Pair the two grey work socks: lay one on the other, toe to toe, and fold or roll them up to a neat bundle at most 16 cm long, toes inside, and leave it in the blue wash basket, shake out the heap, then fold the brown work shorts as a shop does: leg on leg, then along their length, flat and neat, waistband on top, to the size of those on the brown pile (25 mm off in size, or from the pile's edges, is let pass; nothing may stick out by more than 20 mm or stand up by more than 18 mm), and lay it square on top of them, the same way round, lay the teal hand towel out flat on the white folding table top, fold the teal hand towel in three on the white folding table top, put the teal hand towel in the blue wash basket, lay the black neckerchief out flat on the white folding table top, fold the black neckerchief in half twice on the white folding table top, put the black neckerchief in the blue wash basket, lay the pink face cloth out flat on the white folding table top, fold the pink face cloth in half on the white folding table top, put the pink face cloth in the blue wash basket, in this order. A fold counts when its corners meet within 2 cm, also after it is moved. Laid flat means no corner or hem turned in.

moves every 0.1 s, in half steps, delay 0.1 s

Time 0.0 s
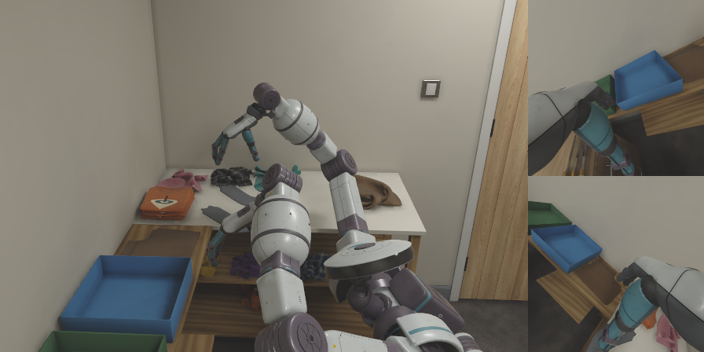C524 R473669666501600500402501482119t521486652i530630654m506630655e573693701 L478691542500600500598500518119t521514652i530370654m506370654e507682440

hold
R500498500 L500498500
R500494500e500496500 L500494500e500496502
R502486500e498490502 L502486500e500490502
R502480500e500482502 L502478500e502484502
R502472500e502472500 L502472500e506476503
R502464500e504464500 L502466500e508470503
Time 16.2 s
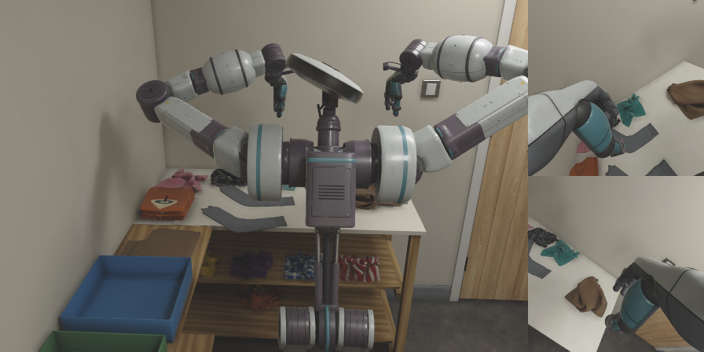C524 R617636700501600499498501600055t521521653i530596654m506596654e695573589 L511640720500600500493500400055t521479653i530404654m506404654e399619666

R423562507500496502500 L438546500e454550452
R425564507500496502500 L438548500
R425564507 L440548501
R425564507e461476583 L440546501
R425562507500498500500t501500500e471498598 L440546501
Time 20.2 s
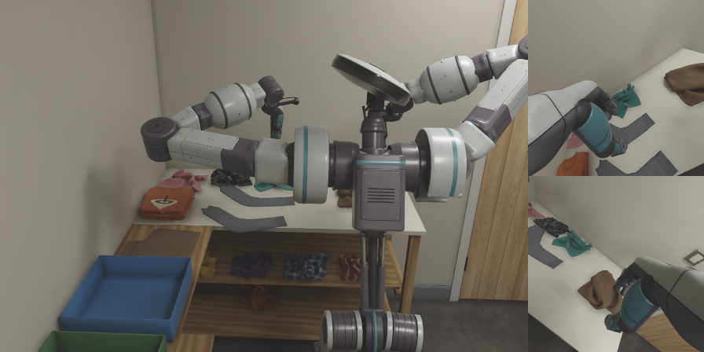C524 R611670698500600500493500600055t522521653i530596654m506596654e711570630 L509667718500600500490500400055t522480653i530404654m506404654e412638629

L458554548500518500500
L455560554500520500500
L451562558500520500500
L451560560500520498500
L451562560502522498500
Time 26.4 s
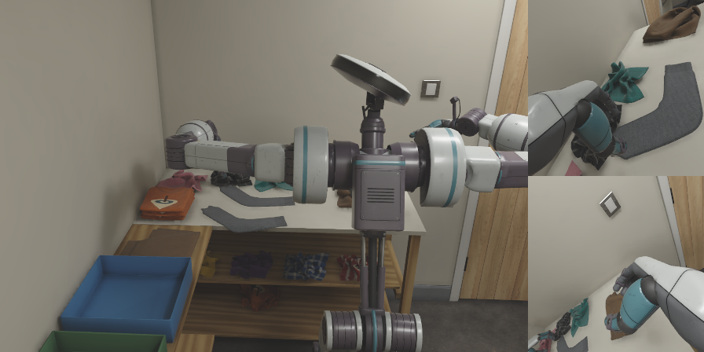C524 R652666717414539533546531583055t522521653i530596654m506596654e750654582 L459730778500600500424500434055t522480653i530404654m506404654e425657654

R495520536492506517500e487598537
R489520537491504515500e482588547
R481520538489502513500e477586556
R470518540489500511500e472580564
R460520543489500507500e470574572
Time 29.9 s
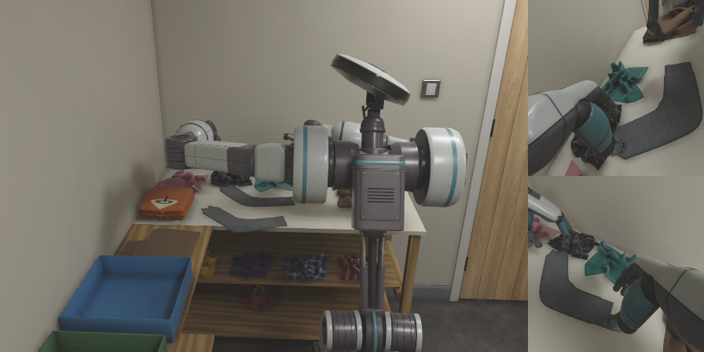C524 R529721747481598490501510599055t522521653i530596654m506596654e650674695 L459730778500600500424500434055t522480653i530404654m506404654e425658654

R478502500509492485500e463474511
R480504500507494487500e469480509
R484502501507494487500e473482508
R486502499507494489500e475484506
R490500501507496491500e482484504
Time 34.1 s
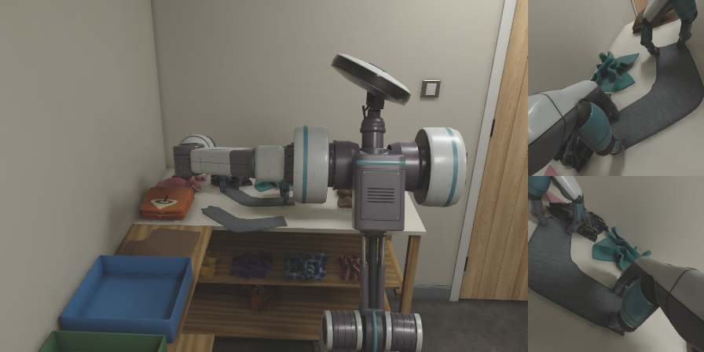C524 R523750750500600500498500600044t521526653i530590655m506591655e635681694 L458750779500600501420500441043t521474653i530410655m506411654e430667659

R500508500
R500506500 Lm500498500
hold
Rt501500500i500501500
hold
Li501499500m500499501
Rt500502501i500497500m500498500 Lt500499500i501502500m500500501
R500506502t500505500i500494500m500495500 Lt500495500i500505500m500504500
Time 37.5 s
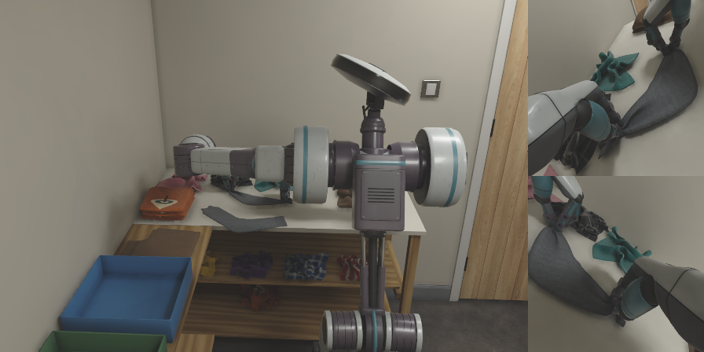C524 R523751750500600501498499600000t520547653i531563655m506562653e635682694 L458750779500600500420500441000t518451654i530439654m506438654e430667659

hold
L500508500
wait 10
R501504494 L501506494
R501502484 L501502486
R502496474 L500496474
R503488466 L501488464
R499476462 L498476460
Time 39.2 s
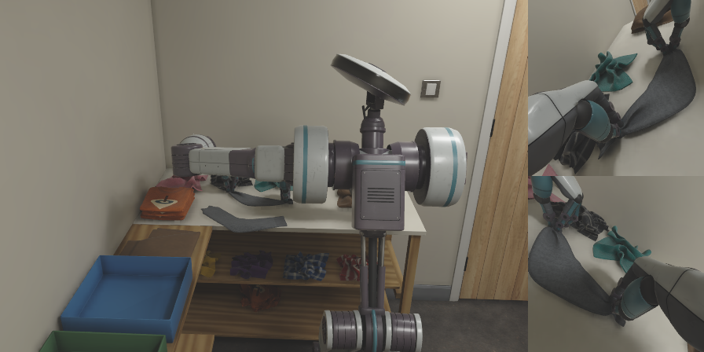C524 R524750747500600501498499600000t520548653i531563655m506562653e637682694 L459749776499600500420500441000t518451654i530439654m506438654e427665654

R496468459498498500500e506486505 L494468457500498500500
R493460463e503478508 L492460459
R493458467498496498500 L490456459500498498500
R491456469 L487454463500498498500
R491458469500496500500 L483458462498496500500
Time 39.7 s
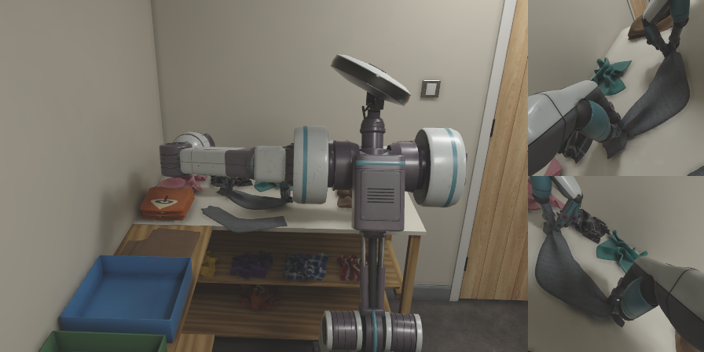C524 R523741737500600500496500600000t520548653i531563655m506562653e638678695 L457740765500600501421500439000t518451654i530439654m506438654e419659643

R489462469 L483464460498496500500
R491472469498498500500 L484472458i498521490
R487482465498498500500e492488503 L486482459500498498500
R487492463498496498500 L486492457498498498500
R487498461 L484498454498496500500
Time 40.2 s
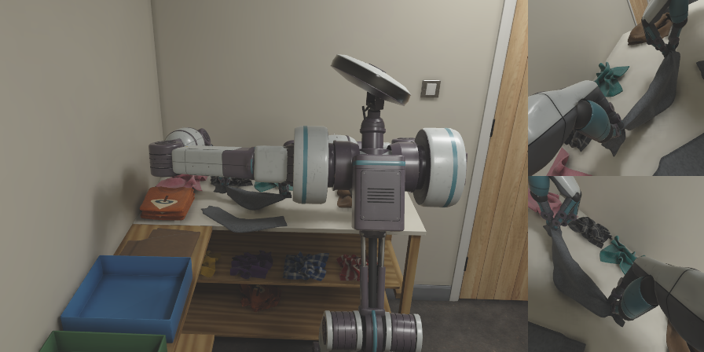C524 R520733729500600500493500600000t520548653i531563655m506562653e637675696 L453732754500600501422500437000t518451654i530442653m506438654e413655631

R488504459 L484502452
R488504459500498500500 L484502452500498500500
R486504457500496500500 L484502450
R486506455e486504499 L482506450500498500500
R482506452498498500500e482504500 L482508450500496498500
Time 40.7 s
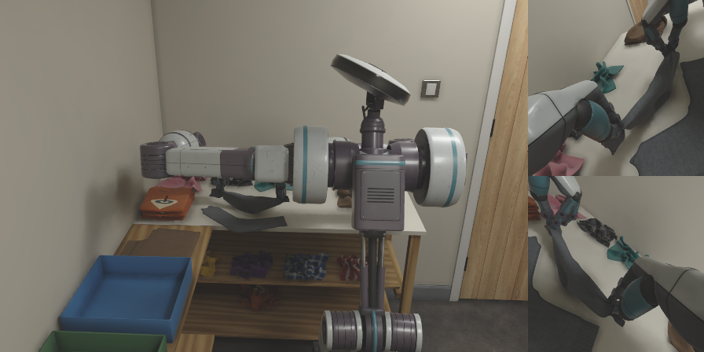C524 R517734718500600500491500600000t520548653i531563655m506562653e634678695 L449733742500600500424500436000t518451654i530442653m506438654e409651619

R482508454498498500500e482508498 L481510448
R482512452500496500500e480514496 L481512446498498500500
R484514456e482512496 L482512450
R486516459e482514496 L486514457500498500500
R489514469498498500500e484512497 L489512467
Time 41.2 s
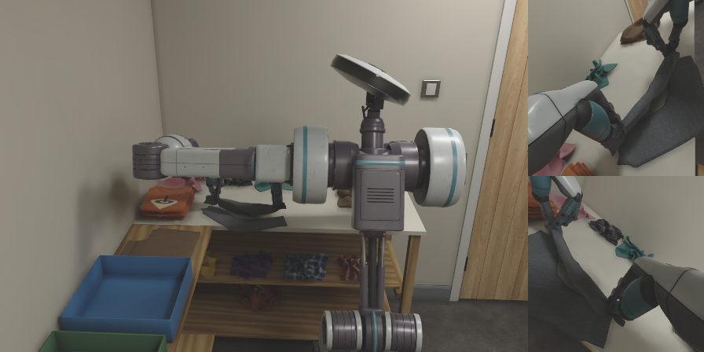C524 R512737706500600500489500599000t520548653i531563655m506562653e629680695 L444736729500600500425500434000t518451654i530443653m506438654e406647608

R492510479 L492510477
R495506490 L497506490
L498502496498500500500
L500500500
hold
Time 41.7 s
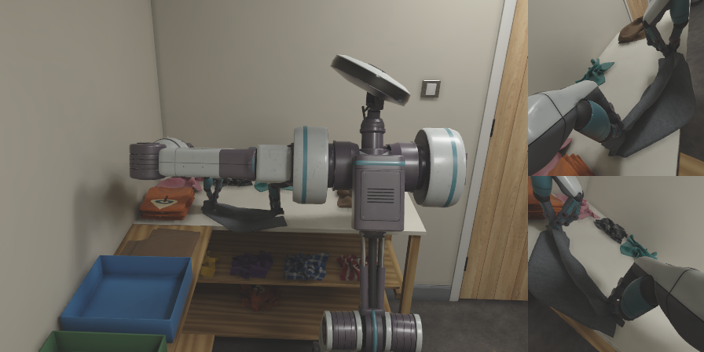C524 R511738702500600499488501599000t520548653i531563655m506562653e628682694 L443737725500600500426500433000t517451654i530443653m506438654e406646605

hold
hold
hold
hold
hold
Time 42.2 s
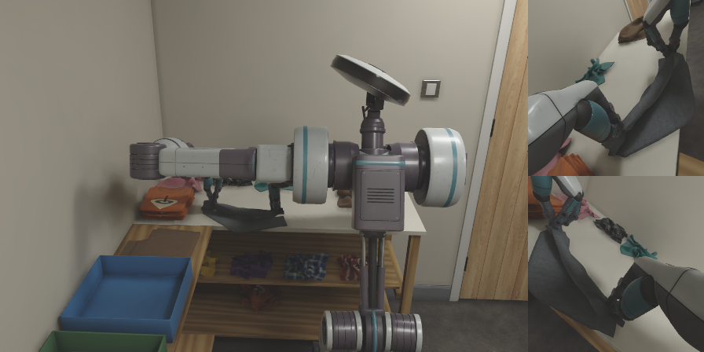C524 R511738702500600499488501599000t520548653i531563655m506562653e628682694 L443737725500600500426500433000t517451654i530443653m506438654e406646605

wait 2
R500490500 L500490500
R500476498 L498478498
R500462496502500500500 L498462496
R499452492e495474508 L499452492
R497448488e491470507 L497446488
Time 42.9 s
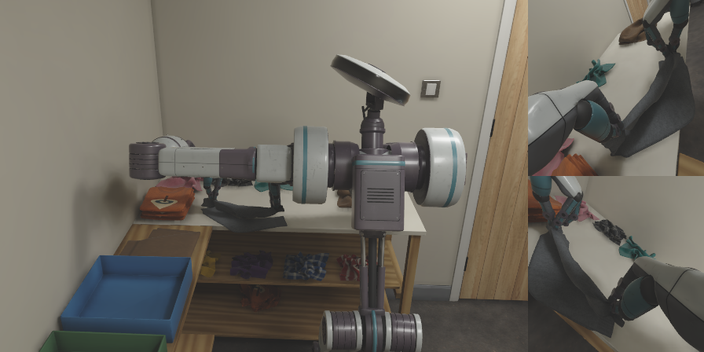C524 R511733702500600500488500599000t520548653i531563655m506562653e627679695 L443732724500600500425500433000t517451654i530443653m506438654e405644603

R495446484e487474507 L495446484
R494454479e486482505 L494454481
R492464475e484486503 L492464477
R491474471e480490500 L491474471e497490466
R487482465e476496500 L489480465
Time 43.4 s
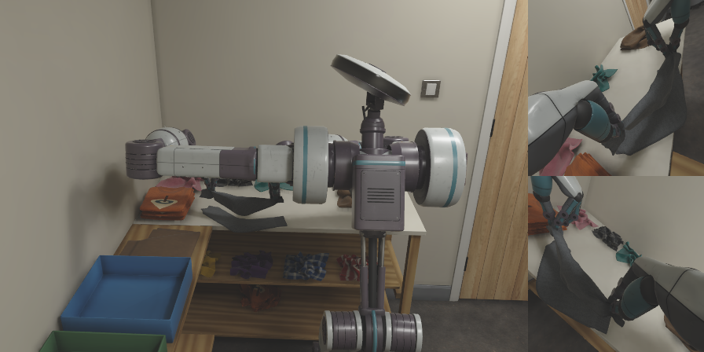C524 R509721697500600500488500599000t520548653i531563655m506562653e624674696 L441720719500600500426500433000t517451654i530443653m506438654e405641595

R484488454e470502499 L486486457
R483488448e464502497 L483488448
R483490446e464504495 L481490446
R483494448e464504495 L482492450
R486498459e470506495 L485498461
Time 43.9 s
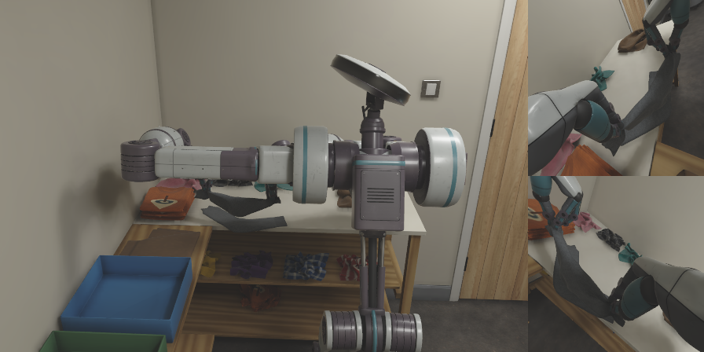C524 R505718684500600500488500599000t520548653i531563655m506562653e615675695 L437717707500600500426500433000t517451654i530443653m506438654e405637583

R491500471e478504496 L491500471
R495500486 L497500486
R498500496498500500500 L498500496
hold
R500500502
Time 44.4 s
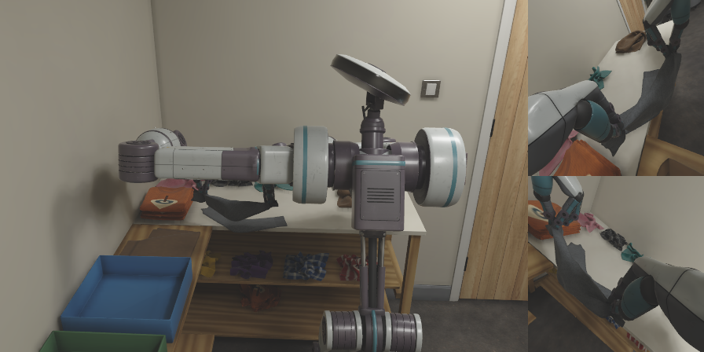C524 R503718679500600500488500599000t520548653i531563655m506562653e612675695 L436716702500600500426500433000t517451654i530443653m506438654e405636579

hold
hold
hold
L498500500
hold
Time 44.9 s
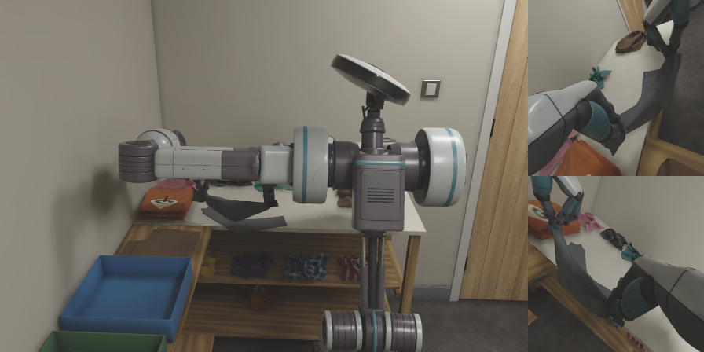C524 R503718679500600500488501599000t520548653i531563655m506562653e612675695 L436716702500600500426500433000t517451654i530443653m506438654e405636579

hold
R498500500
hold
hold
hold
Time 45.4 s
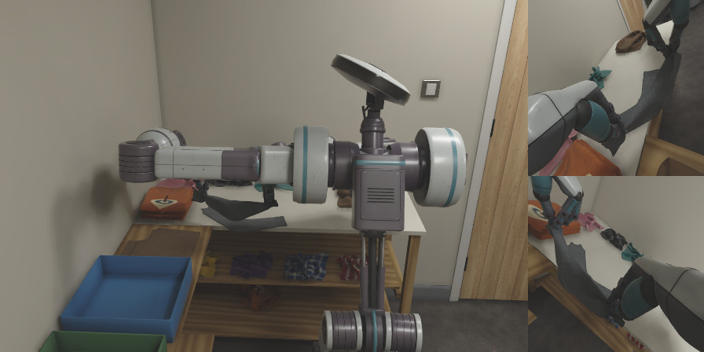C524 R503718679500600500488501599000t520548653i531563655m506562653e612675695 L436716702500600500426500433000t517451654i530443653m506438654e405636579

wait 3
R502506502 L500504502
R502510504 L502510504
R503518508 L503516508
R505522512 L505522512
R507528517 L507528517
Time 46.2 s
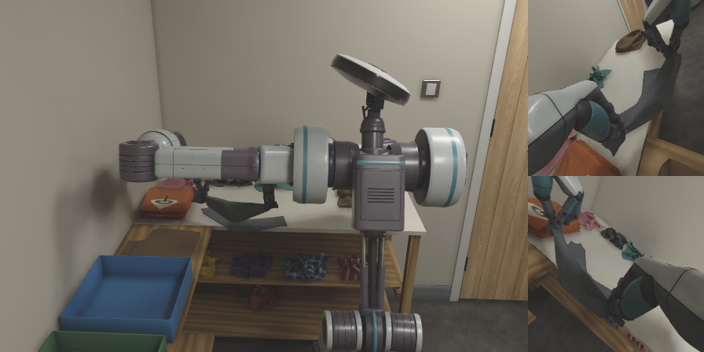C524 R504721681500600499488501599000t520548653i531563655m506562653e614677695 L436719704500600500426500433000t517451654i530443653m506438654e405636581

R506530519 L506530519
R506532519 L506532519
R506532519e516506499 L506532519
R506530521e516504501 L506530519
R506528523e516506499 L506528521
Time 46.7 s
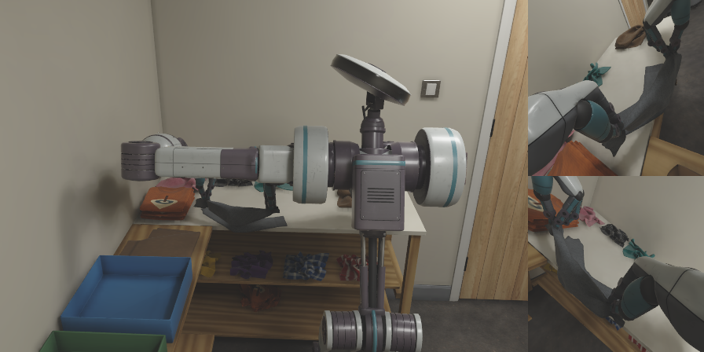C524 R505729686500600499488501599000t520548653i531563655m506562653e618679694 L438727708500600499426500433000t517451654i530443653m506438654e405639588

R508530521e516510499 L506528521
R508528521e516512497 L508528523
R508528523e519530492 L508530523
R508524525e520546484 L510526525502500500500
R510526527e519538486 L508526525
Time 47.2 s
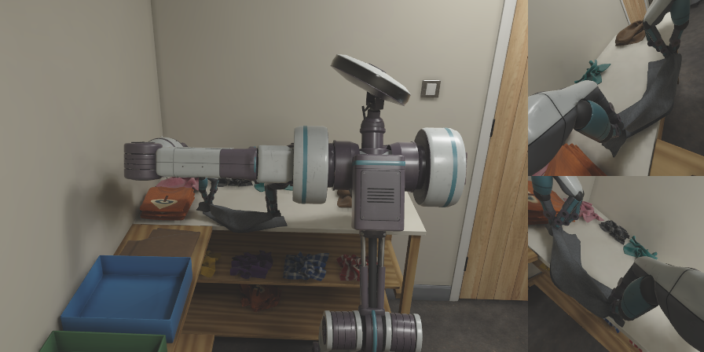C524 R507736692500600499488501599000t520548653i531563655m506562653e622685693 L440735714500600500425500433000t517451654i530443653m506438654e405642595

R510526527 L508524525
R508526525 L510526525
R508528525e515526491 L508528525
R508528523e515528489 L508528523
R508530521 L506528521
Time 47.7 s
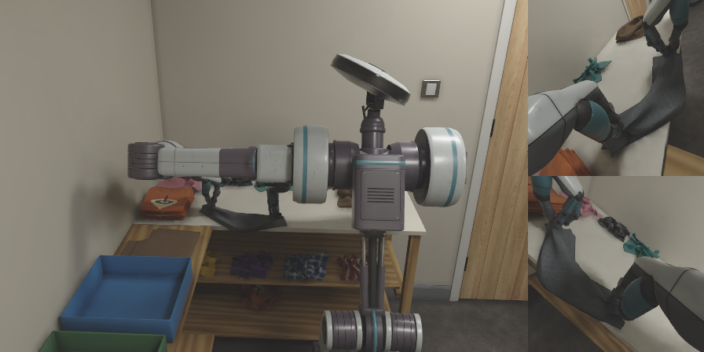C524 R509744698501600499488501599000t520548653i531563655m506562653e626692690 L442742721500600500425500433000t517451654i530443653m506438654e406645603

R506524519 L506526519
R505524514 L505526514
R503518510 L503518510
R503514506 L503512506
R502506504 L502506504
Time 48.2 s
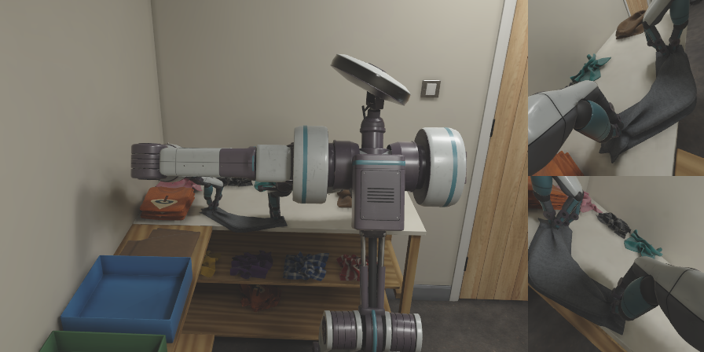C524 R511749702500600499488501599000t520548653i531563655m506562653e628694689 L443747724500600500426500433000t517451654i530443653m506438654e406648608

hold
R500500500
hold
Rt505532486 Lt508466485i498517491m500510495
Rt503518493i498490496m500504500 Lt506483493i499502499m500497499
Rt501488499i499520502m499523502 Lt504514501i500473504m500478502
Rt501468501i499533501m500537502 Lt504537501i502451503m501458501
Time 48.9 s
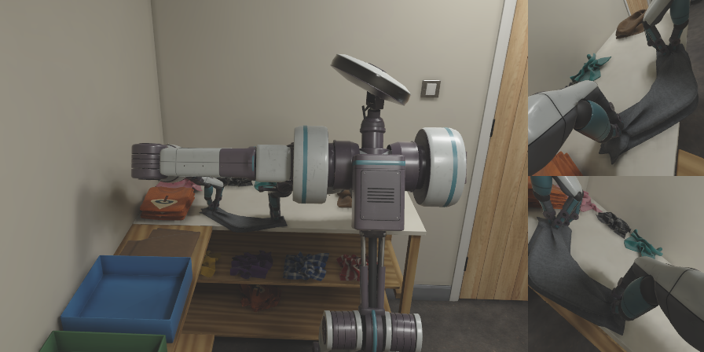C524 R511749702500600499488501599000t520548653i530565656m506565653e628694689 L443747725500600500426500433000t517451653i530442653m505434654e406648608

Rt502461501i500538498m500530501 Lt506537501i500453501m500463500
Rt500474500i500523498m500518500 Lt501530499i499475498m500479499
Rt500491499i500510498m500509499 Lt500512499i499492498m500492499
Rm500505500 Lt499505499
hold
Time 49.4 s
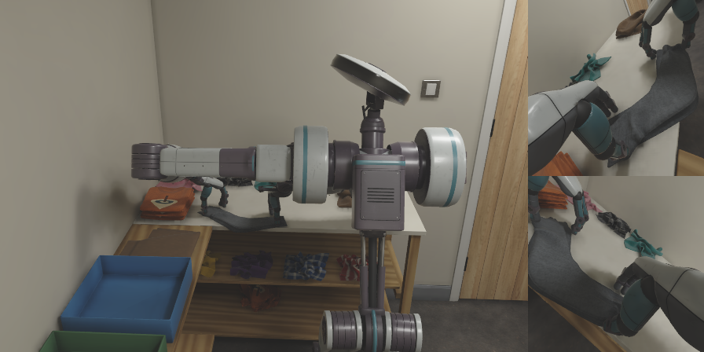C524 R511749702500600499488501599069t521513653i530603654m506602654e628694689 L443747725500600500426500433078t521491654i530393655m506393655e406648608

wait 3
R500502500 L500502500
hold
R500502500
L500502500
R500502500
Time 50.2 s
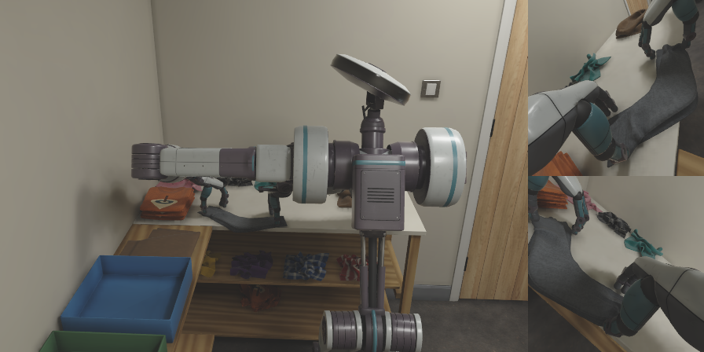C524 R511749702500600499488501599070t521513653i530603654m506604654e628694689 L443748725500600500426500433079t521491653i530393655m506392655e406648608

hold
R500502500 L500502500
R500502500
hold
R500502500 L500502500
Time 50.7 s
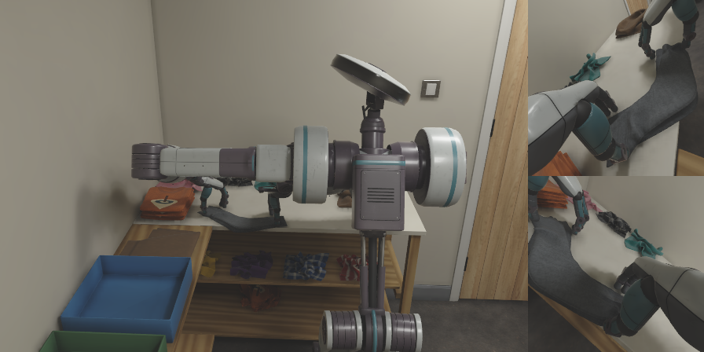C524 R511750702500600499488501599070t521513653i530603654m506604654e628694689 L443748725500600500426500433079t521491653i530393655m506392655e406648608

R500502500
hold
R500502500
L500502500
R500502500
R500502502 L500502500
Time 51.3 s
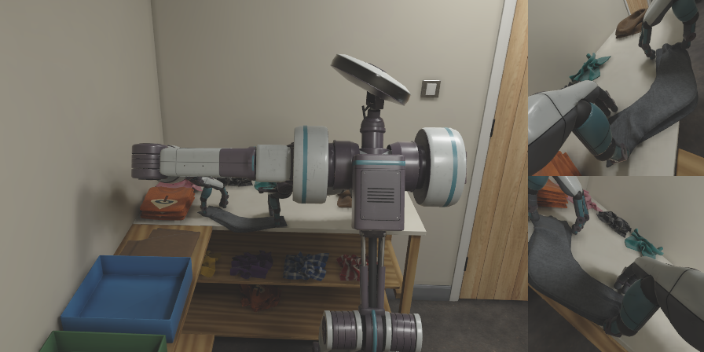C524 R511750702500600499488501599070t521513653i530603654m506604654e628695689 L443749725500600500426500433079t521491653i530393655m506392655e406648609

L500502500
R500502500
L500502500
R500502500 L500502500
R500502500
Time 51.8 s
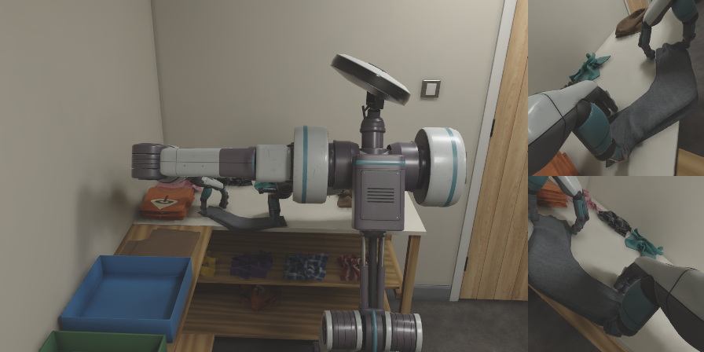C524 R511751702500600499488501599070t521513653i530603654m506604654e628695689 L443749725500600500426500433079t521491653i530393655m506392655e406648609

hold
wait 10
L500502500
L500504500
L500504500
L500506500
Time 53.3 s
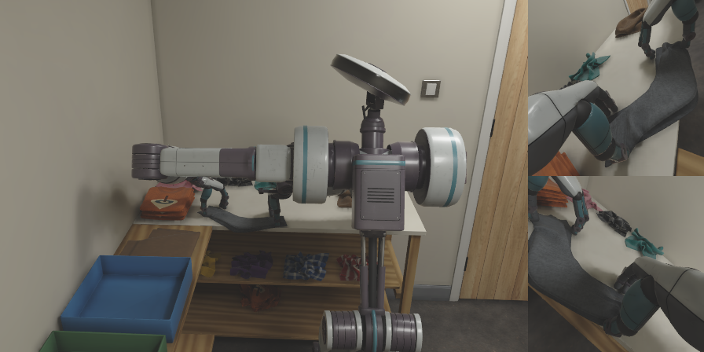C524 R511751702500600499488501599070t521513653i530603654m506604654e628695689 L443750725500600500426500433079t521491653i530393655m506392655e406649609

L500506500
L500506500
L500506500
hold
hold
Lt500499500
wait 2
Lt501498501i500501500m500501501
Lt500494500i500504500m500504500
Li500505500m500505500
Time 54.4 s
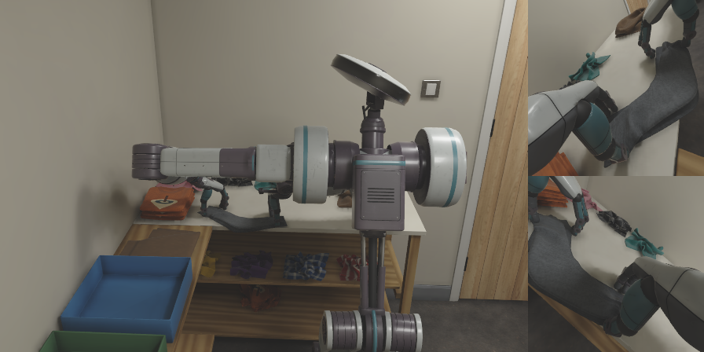C524 R511751702500600499488501599070t521513653i530603654m506604654e628695689 L443750725500600501426501433078t521491653i530393655m506393654e407649609

Li500505500m500505500
Lt500495500i500505500m500505500
Li500505500m500505500
Lt500496500i500505500m500505500
Lt500496500i500505500m500505500
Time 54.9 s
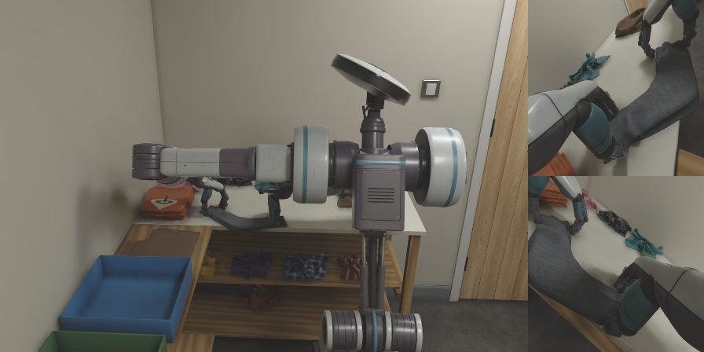C524 R511751702500600499488501599070t521513653i530603654m506604654e628695689 L443750725500600501426501433064t521484653i530400655m506400654e407649609

Lt500496500i500505500m500505500
Lt500496500i500505500m500505500
Lt500496500i500505500m500505500
Lt500496500i500505500m500505500
Lt500496500i500505500m500505500
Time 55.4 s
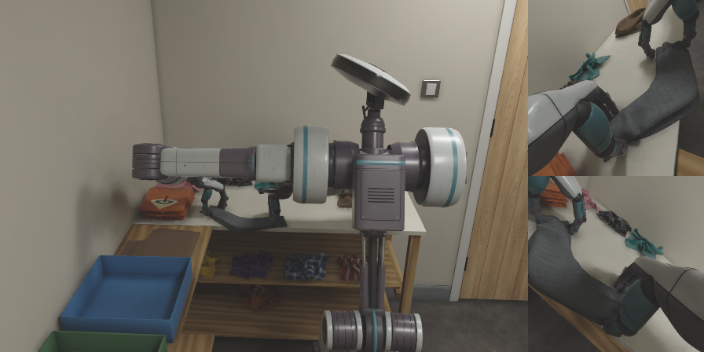C524 R511751702500600499488501599070t521513653i530603654m506604654e628695689 L443750725501600500426501433053t521479653i530404655m506408654e407649609

Lt500496500i500505500m500505500
Lt500496500i500506500m500505500
Lt500496500i500506500m500505500
Lt500496500i500506500m500505500
Lt500496500i500506499m500505500
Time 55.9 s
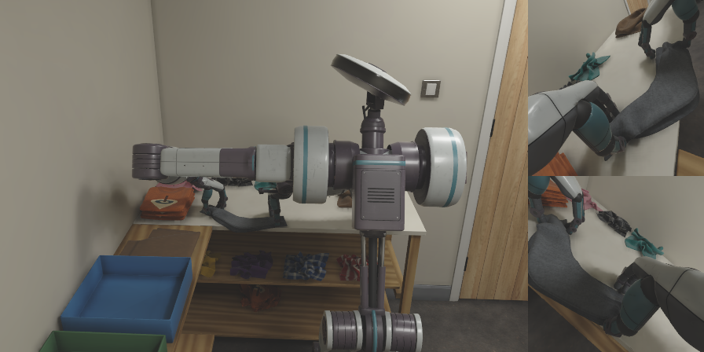C524 R511751702500600499488501599070t521513653i530603654m506604654e628695689 L443750725501600501426501433042t521474653i530409655m506416654e407649609

Lt500496500i500507499m500505500
Lt500496500i500506500m500505500
Lt500496500i500504500m500505500
Lt500495500i500504500m500505500
Lt500495500i500505500m500505500
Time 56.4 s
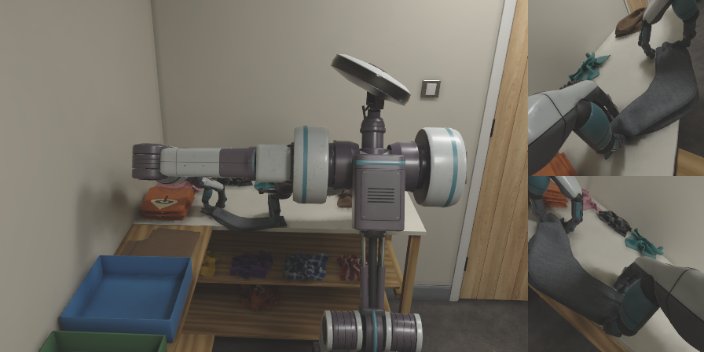C524 R511751702500600499488501599070t521513653i530603654m506604654e628695689 L443750725500600500426500433030t521470653i530416655m506424655e407649609

Lt500495500i500505500m500505500
Lt500494500i500505500m500505500
Lt500494500i500506500m500505500
Lt500494500i500506500m500505500
Lt500493500i500506500m500505500
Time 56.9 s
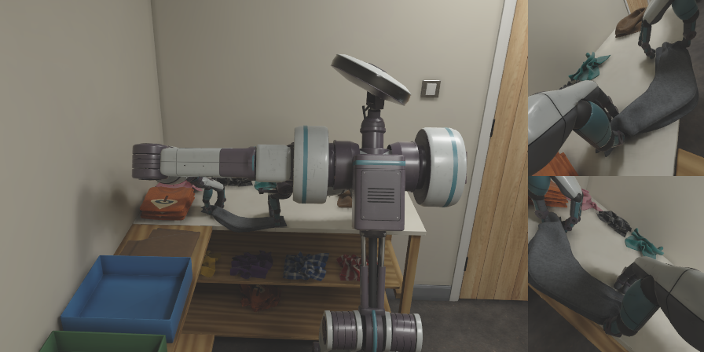C524 R511751702500600499488501599070t521513653i530603654m506604654e628695689 L443750725500600500426500433016t521463654i530423655m506431655e407649609

Lt500494500i500507500m500506500
Lt500493499i500508499m500506499
Lt500493499i500509499m500506499
Lt500492499i500508499
Lt500498499i500507499m500502499
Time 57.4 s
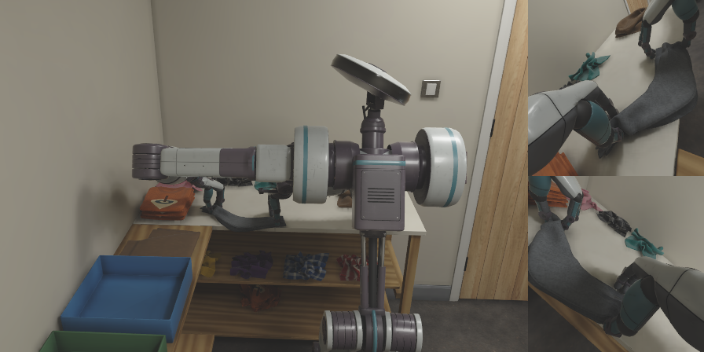C524 R511751702500600499488501599070t521513653i530603654m506604654e628695689 L443750725500600500426500433005t521459654i530431656m506436656e407649609

Li500508499
Lt501488497i500508497m500505498
Lt503475493i499514494m501509496
Lt504464487i499520490m501512494
L498506500t505461485i499520490m501514493
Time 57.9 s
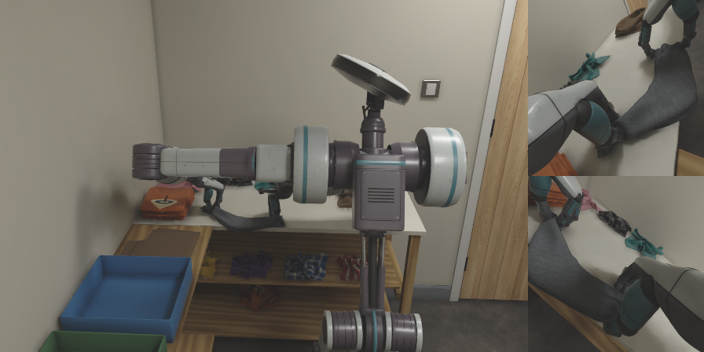C524 R511751702500600499488501599070t521513653i530603654m506604654e628695689 L443750725500600500426500433002t520459654i527437655m506437655e407649609

L498506500i501522489
hold
hold
Lt505463484
Lm504511494
hold
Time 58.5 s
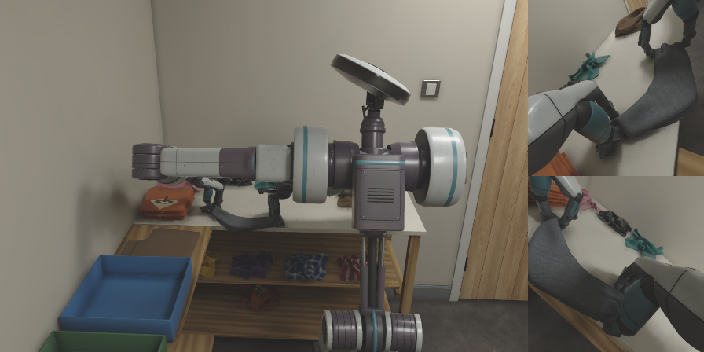C524 R511751702500600499488501599070t521513653i530603654m506604654e628695689 L443750725500600500426500433000t521457654i530435655m503439655e407649609

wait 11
L500508498
hold
L500506498
hold
hold
R500494500 L504500496498498500500
R500486500 L507492495
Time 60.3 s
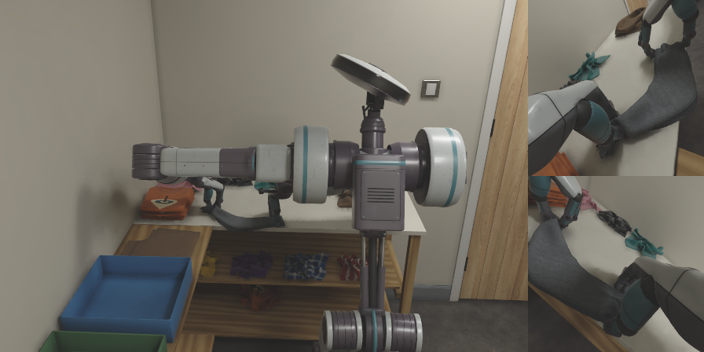C524 R511751702500600499488501599070t521513653i530603654m506604654e629695689 L443750725500600500426500433000t522457654i530435655m507438655e406649609

R502474502 L511480491500496500500
R504468502 L513472487500494500500
R508462501 L516464483500490500500
R510462499e507480511 L520462482500490500500
R512462499e507478511 L522462482500490500500
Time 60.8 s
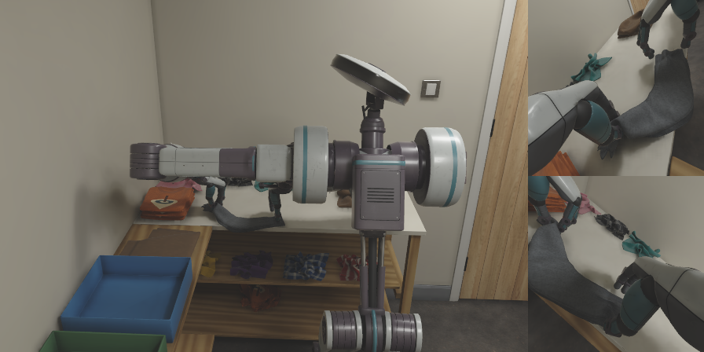C524 R512744702500600499488501599070t521513653i530603654m506604654e630691690 L446744722500600500430500429000t522457654i530435655m507438655e406645603

R514464501e509480509 L522464482500492500500
R516468499 L524466482502490502500
R522474500 L526468478504488504500
R532476501 L528470476505486507500
R538476499 L528470474505486508500
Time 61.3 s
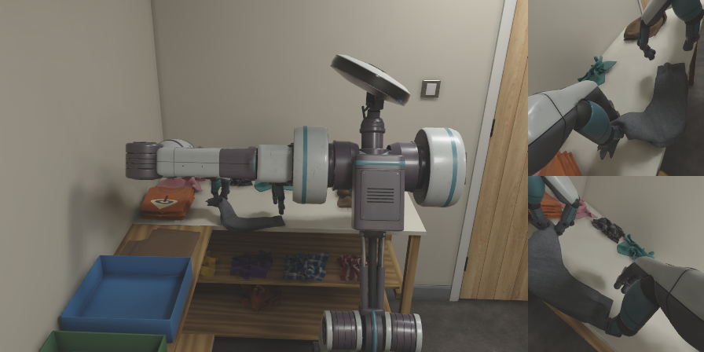C524 R516735702500600499488501599070t521513653i530603654m506604654e634688692 L452735717498600501437500423000t522457654i530435655m507438655e405641595

R544478500e540486502 L530472475505486508500
R548480500e546484502 L530472477505486508500
R550482498e548486500 L532476477507484509500
R553484497e551492496 L532482477505484508500
R552482499e549490496 L534488479505486508500
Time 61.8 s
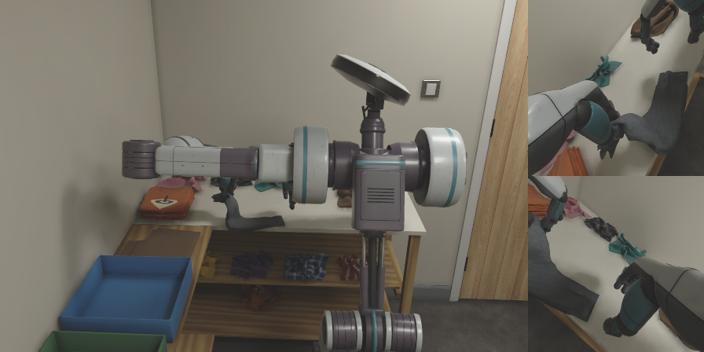C524 R528730702500600500488500599070t521513653i530603654m506604654e647685692 L460728710489599506448500415000t522457654i530435655m507438655e405638588

R550484498e549490494 L536494481505486508500
R551486496e549490492 L538504483505484508500
R553486497e551490490 L539510485503482508500
R553488497e551490490 L541518488503482508500
R550488498 L541524488503484506500m500513493
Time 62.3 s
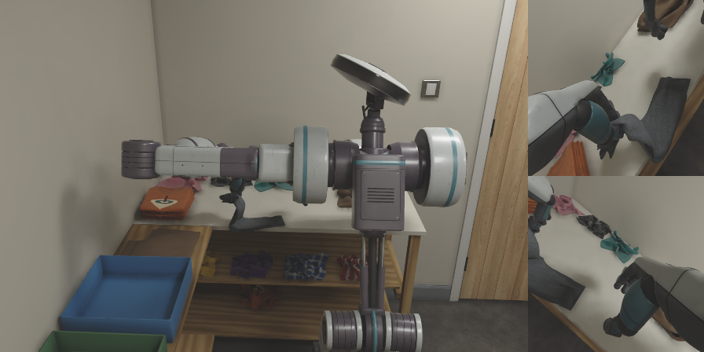C524 R542726701500600500488500599070t521513653i530603654m506604654e660682690 L469728706481598507460499408000t521457654i530436655m507438655e405639591

R542490500 L541526490503484506500
R534494497 L539528489503484506500
R524498498 L535530493502484504500
R518500500 L531532495500488502500
R510500499 L526534496500490502500
